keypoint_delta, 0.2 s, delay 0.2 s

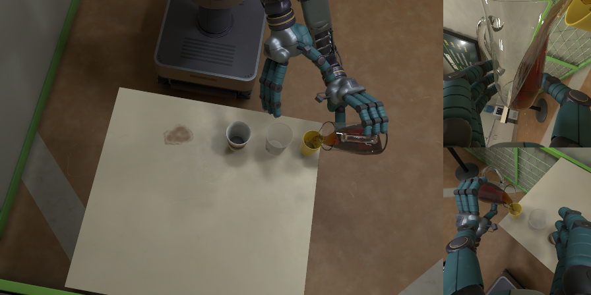R 320 1426 715, 34 74 -58, -86 0 -51, 202, tips 0 -119 232, 37 116 235, 0 116 235, -37 116 235. L 567 1572 612, 32 -4 -95, -29 95 -13, 110, tips 0 73 232, 37 -60 235, 0 -65 234, -37 -62 234. Camera 1701, 4 94 34, 100 -4 0

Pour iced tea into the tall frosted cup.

R500500500t500500500i500500500m500500500r500500500 L500496500506485501496514498t500463495i500516498m500516499r500517498
